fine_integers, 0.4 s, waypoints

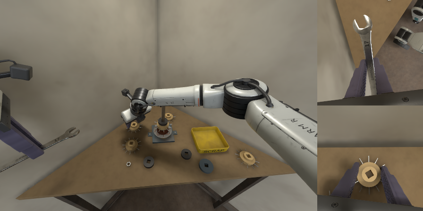R 597 67 30, 38 25 -89, 54 -84 0, 50. L 359 290 221, 0 0 -100, -80 -60 0, 17. Base. Camera 155 -12 505, 76 -11 -64, -14 -99 0
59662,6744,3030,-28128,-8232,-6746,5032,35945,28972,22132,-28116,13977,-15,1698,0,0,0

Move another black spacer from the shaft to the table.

58513,5617,6464,-28681,-6919,-6880,6232,35931,28970,22192,-28115,13978,-17,0,0,-3,-1
